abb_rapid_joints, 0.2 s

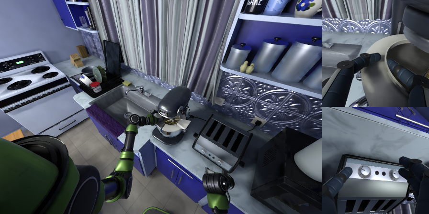R joints -19 -21 127 -47 -89 -68, 428 -212 1036, 52 1 -85, -3 100 -1, 85, tips 0 -52 145, 12 51 147, -12 51 147. L joints 16 10 92 66 -75 27, 703 237 1126, 93 -18 -33, -23 -97 -12, 25, tips 0 28 145, 12 1 143, -12 -30 147. Torso joints 791. Base. Head 19 44. Camera 111 27 1801, 68 23 -69, 32 -95 0
T_ROB_R: MoveAbsJ [-18.7,-21.2,126.9,-47.4,-89.1,-68.2], vmax, fine, tool0;
T_ROB_R: g_MoveTo 85.4;
T_ROB_R: Set_thumb [0.0,-51.8,145.0];
T_ROB_R: Set_index [11.5,50.6,146.6];
T_ROB_R: Set_middle [-11.5,50.8,146.6];
T_ROB_L: MoveAbsJ [16.1,10.4,92.2,65.9,-75.3,26.9], vmax, fine, tool0;
T_ROB_L: g_MoveTo 25.2;
T_ROB_L: Set_thumb [0.0,27.8,144.8];
T_ROB_L: Set_index [11.5,1.2,143.0];
T_ROB_L: Set_middle [-11.5,-30.0,146.8];
Set_torso [791.1];
Set_base [0.0,0.0,0.0];
Set_head [18.6,43.9];

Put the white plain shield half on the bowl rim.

T_ROB_R: g_MoveTo 86.1;
T_ROB_R: Set_thumb [0.0,-52.7,145.0];
T_ROB_R: Set_index [11.5,51.0,146.5];
T_ROB_R: Set_middle [-11.5,51.2,146.6];
T_ROB_L: MoveAbsJ [16.1,10.4,92.1,66.0,-75.3,26.9], vmax, fine, tool0;
T_ROB_L: g_MoveTo 27.3;
T_ROB_L: Set_thumb [0.0,29.6,144.9];
T_ROB_L: Set_index [11.5,-0.3,143.0];
T_ROB_L: Set_middle [-11.5,-31.6,146.8];
Set_base [0.0,-0.1,0.0];
